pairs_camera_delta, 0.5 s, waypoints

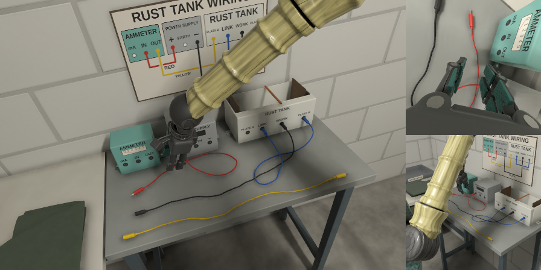R -92 74 845, -23 57 79, -27 -81 51, 41. Camera 1503, -11 -76 -64

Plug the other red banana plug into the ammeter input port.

position x=-93 y=+62 z=+3 rotation rx=+0.3 ry=-11.6 rz=-15.7
